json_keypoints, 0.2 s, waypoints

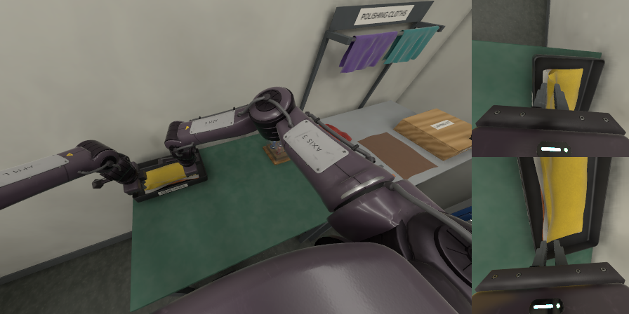R 613 -12 86, 31 -1 -95, 95 -1 31, 14. L 615 197 85, 31 0 -95, 95 -2 31, 14. Base. Camera 130 -28 683, 60 -25 -76, -38 -92 0
{"right": {"points": [575.7, -11.3, 200.1, 596.7, -11.9, 80.8, 628.9, -12.3, 91.2]}, "left": {"points": [578.5, 197.6, 199.7, 631.4, 196.8, 90.6, 599.0, 197.3, 80.2]}, "base": [0.0, 0.0, 0.000]}

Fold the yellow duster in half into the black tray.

{"right": {"points": [575.7, -11.2, 200.0, 596.7, -11.9, 80.7, 628.9, -12.3, 91.1]}, "left": {"points": [578.5, 197.5, 199.7, 631.4, 196.7, 90.7, 599.0, 197.2, 80.2]}, "base": [0.0, -0.1, 0.000]}
